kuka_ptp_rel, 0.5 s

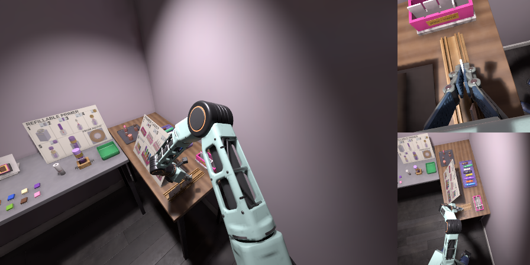R joints -10 54 29 102 -81 58 -37, 548 140 67, 37 -44 -82, -77 -64 -1, 3. Torso joints 408. Base. Head -5 35. Camera 8 128 762, 81 -7 -58, -8 -100 0

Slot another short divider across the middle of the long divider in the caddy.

PTP_REL {A1 4.16, A2 -9.84, A3 1.90, A4 7.61, A5 3.58, A6 -0.90, A7 -3.19}
GRIP(0.0)
